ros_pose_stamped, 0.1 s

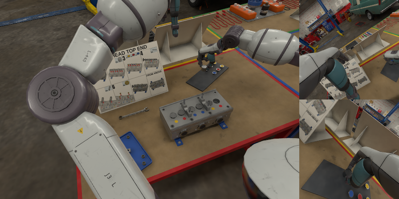R 897 -294 82, 0 0 -100, 94 35 0, 11, tips 21 36 153, 24 81 154, 9 54 84. L 805 -16 438, 0 0 -100, -100 0 0, 119, tips 22 14 152, 30 -130 154, 6 -130 154. Base. Camera 169 248 752, 66 -16 -73, -32 -94 -9
right_pose: {position: {x: 0.8969, y: -0.2942, z: 0.0822}, orientation: {x: 0.569, y: 0.822, z: -0.001, w: 0.000}}
right_gripper: {position: 0.0113}
right_thumb: {thumb_x: 0.0211, thumb_y: 0.0360, thumb_z: 0.1525}
right_index: {index_x: 0.0239, index_y: 0.0808, index_z: 0.1543}
right_middle: {middle_x: 0.0090, middle_y: 0.0545, middle_z: 0.0836}
left_pose: {position: {x: 0.8046, y: -0.0163, z: 0.4380}, orientation: {x: 0.707, y: -0.707, z: 0.000, w: 0.000}}
left_gripper: {position: 0.1190}
left_thumb: {thumb_x: 0.0215, thumb_y: 0.0136, thumb_z: 0.1519}
left_index: {index_x: 0.0299, index_y: -0.1296, index_z: 0.1536}
left_middle: {middle_x: 0.0058, middle_y: -0.1302, middle_z: 0.1545}
base: {forward: 0.0000, left: 0.0000, turn_left: 0.000}

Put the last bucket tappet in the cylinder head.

right_pose: {position: {x: 0.8711, y: -0.2852, z: 0.1012}, orientation: {x: 0.569, y: 0.822, z: -0.002, w: -0.002}}
right_gripper: {position: 0.0000}
right_thumb: {thumb_x: 0.0235, thumb_y: 0.0572, thumb_z: 0.1461}
right_index: {index_x: 0.0269, index_y: 0.0598, index_z: 0.1476}
right_middle: {middle_x: 0.0090, middle_y: 0.0545, middle_z: 0.0796}
left_pose: {position: {x: 0.8044, y: -0.0164, z: 0.4378}, orientation: {x: 0.707, y: -0.707, z: 0.000, w: 0.000}}
base: {forward: -0.0001, left: -0.0001, turn_left: 0.000}
